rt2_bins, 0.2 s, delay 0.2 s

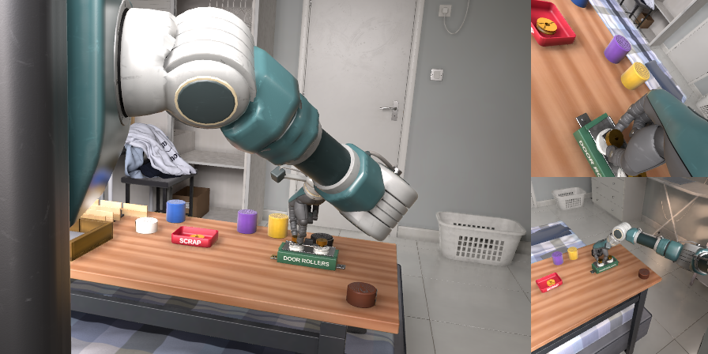R 641 -388 62, 0 0 -100, 99 16 0, 9, tips 15 29 124, 16 63 125, 7 44 71, -10 40 63, -21 39 57. Camera -478 -177 432, 97 -11 -20, -10 -99 6

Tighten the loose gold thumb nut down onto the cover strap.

0 129 129 128 128 128 88 255 128 128 128 128 128 128 128 128 126 128 128 127 128 128 127
